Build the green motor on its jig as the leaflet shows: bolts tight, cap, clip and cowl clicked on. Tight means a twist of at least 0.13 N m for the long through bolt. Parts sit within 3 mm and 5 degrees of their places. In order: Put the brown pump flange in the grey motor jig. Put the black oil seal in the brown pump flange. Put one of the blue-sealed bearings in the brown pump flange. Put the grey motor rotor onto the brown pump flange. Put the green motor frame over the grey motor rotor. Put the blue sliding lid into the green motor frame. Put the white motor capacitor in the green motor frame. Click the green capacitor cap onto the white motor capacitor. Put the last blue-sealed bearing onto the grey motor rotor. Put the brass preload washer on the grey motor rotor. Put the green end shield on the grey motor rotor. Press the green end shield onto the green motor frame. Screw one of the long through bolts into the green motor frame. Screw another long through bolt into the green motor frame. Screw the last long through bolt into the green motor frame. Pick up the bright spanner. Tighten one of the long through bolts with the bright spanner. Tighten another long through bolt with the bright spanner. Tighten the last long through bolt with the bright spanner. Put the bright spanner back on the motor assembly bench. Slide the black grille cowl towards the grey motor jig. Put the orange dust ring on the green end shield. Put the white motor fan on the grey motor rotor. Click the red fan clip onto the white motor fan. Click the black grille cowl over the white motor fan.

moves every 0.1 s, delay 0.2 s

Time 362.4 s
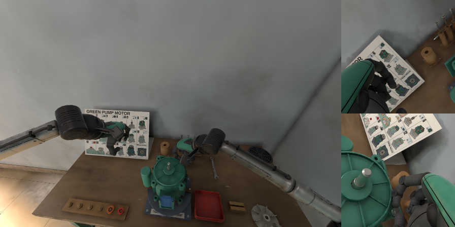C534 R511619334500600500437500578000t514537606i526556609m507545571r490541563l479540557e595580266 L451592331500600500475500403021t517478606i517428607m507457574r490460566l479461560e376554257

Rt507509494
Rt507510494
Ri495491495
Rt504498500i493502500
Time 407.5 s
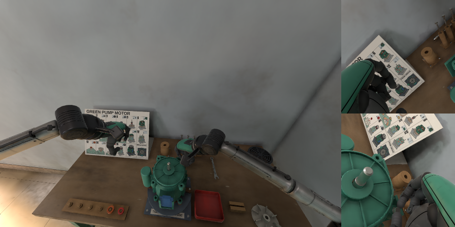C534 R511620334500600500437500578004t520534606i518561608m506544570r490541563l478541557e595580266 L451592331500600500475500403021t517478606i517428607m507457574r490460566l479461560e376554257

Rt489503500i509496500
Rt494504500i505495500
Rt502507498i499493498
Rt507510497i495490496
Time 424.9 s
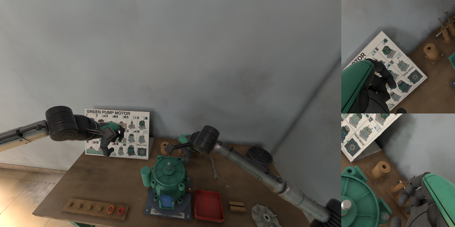C534 R512609339500600500476500597010t517529606i518565608m506543574r490540566l479539560e588582270 L443593330500600500475500403021t517478606i517428607m507457574r490460566l479461560e372539251

R515487553500516499500 L488500499
R516488553501516499500
R517493552501514500500
R520501551501512500500e484483518
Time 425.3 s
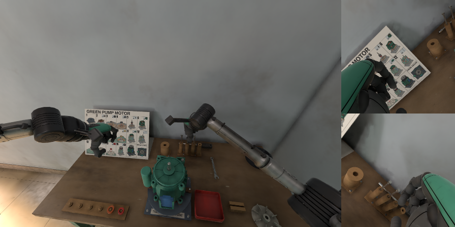C534 R518604357500600499495501600010t517529606i518565608m506543574r490540566l479539560e581579277 L438592329500600500475500403021t517478606i517428607m507457574r490460566l479461560e372527247

R524513546501508500500
R527523541 L500500500
R524529531
R518532522
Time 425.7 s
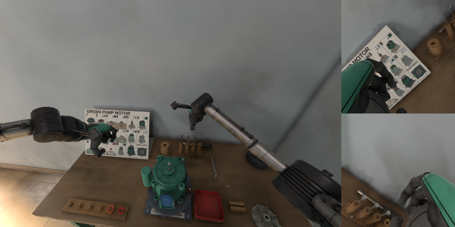C534 R526606377500600499509501600010t517529606i518565608m506543574r490540566l479539560e574572285 L438592329500600500475500403021t517478606i517428607m507457574r490460566l479461560e372526247

R510531512
R505528505
R501520501
hold
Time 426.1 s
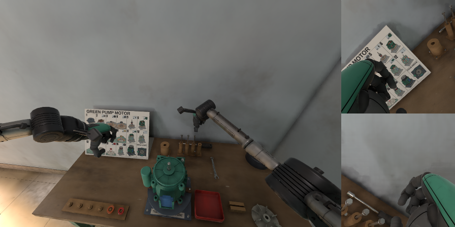C534 R532618385500600499509501600010t517529606i518565608m506543574r490540566l479539560e570572286 L438592329500600500475500403021t517478606i517428607m507457574r490460566l479461560e372526247

hold
hold
R500500500500501500500
R500500500
hold
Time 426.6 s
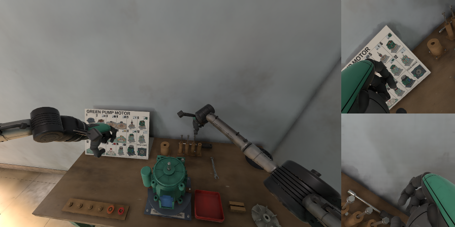C534 R532622385500600500509500600010t517529606i518565608m506543574r490540566l479539560e570573285 L438592329500600500475500403021t517478606i517428607m507457574r490460566l479461560e372526247

R501501499
R503509498
R505518497
R505523497
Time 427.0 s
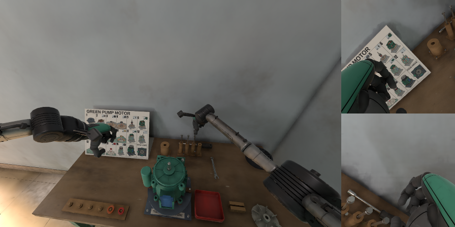C534 R532623385500600500510500599010t517529606i518565608m506543574r490540566l479539560e570574285 L438592329500600500475500403021t517478606i517428607m507457574r490460566l479461560e372526247

R503523498
R501519499
R500516500
R500509500
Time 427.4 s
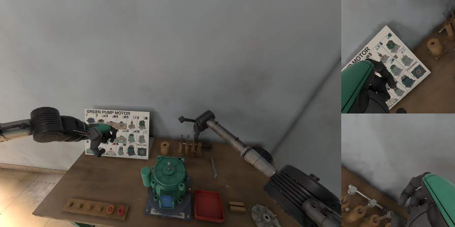C534 R534630384500600500510500599010t517529606i518565608m506543574r490540566l479539560e569576284 L438592329500600500475500403021t517478606i517428607m507457574r490460566l479461560e372526247

hold
hold
hold
Rt500505500i500495500
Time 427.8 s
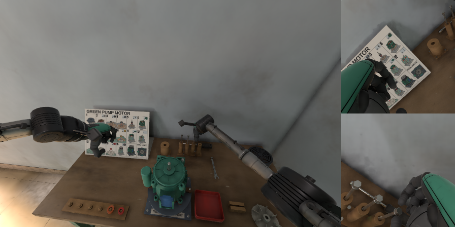C534 R534635384500600500510500600010t517529606i518565608m506543574r490540566l479539560e568577283 L438592329500600500475500403021t517478606i517428607m507457574r490460566l479461560e372526247

hold
Ri501495500
Ri501495500
Rt500501500i501495500
Rt500497500i500499499
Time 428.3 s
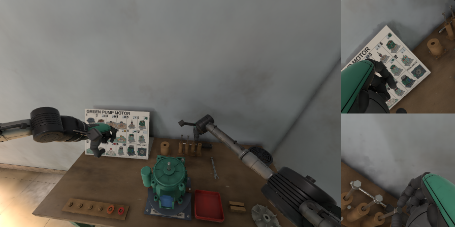C534 R534635384500600500510500600003t517534606i518560608m506543574r490540566l479539560e568577283 L438592329500600500475500403021t517478606i517428607m507457574r490460566l479461560e372526247

Rt500500499i500498498m500500499r500500499l500500499
Rt501504497i501497497m500500497r500500497l500500497
Rt501506498i501495498l501500497
Ri501495498m500500497r500500497
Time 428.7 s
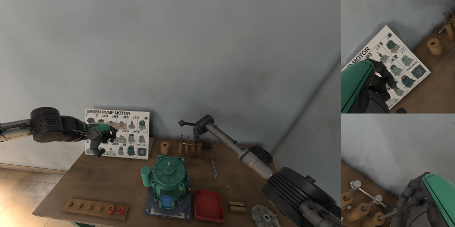C534 R534635384500600500510500599003t517532606i519557608m506544574r490540566l479539559e568577283 L438592329500600500475500403021t517478606i517428607m507457574r490460566l479461560e372526247

Rt500502500i500497500m500500497r500500497l501501498
Rm500500497l500500498
Rm500500497r500501498l500501498
Ri500498499
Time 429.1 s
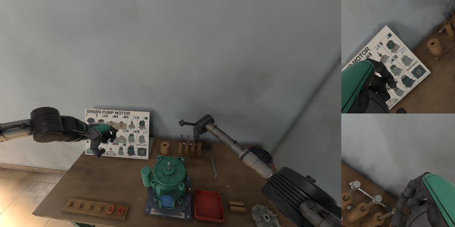C534 R534634384500600500510500599000t518535606i519556607m506544570r490540562l479539556e568577283 L438592330500600500475500403021t517478606i517428607m507457574r490460566l479461560e372526247

Rl500501499
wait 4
R500491500
R500478499
R500462500t501504499i501496499r499501500e512490503
